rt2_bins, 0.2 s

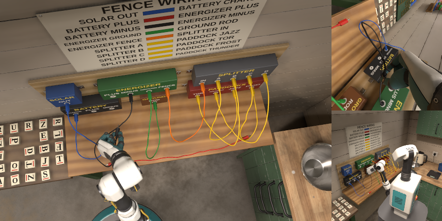R 496 -227 227, 74 -38 -56, 27 92 -28, 2, tips 15 34 125, 16 58 126, 7 45 63, -10 43 55, -22 41 50. Base. Camera 244 -340 1293, 26 -8 -96, -29 -96 0

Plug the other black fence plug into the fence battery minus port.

0 143 133 110 119 130 153 255 128 128 128 128 127 128 128 128 128 128 128 128 128 128 128 128 128 128
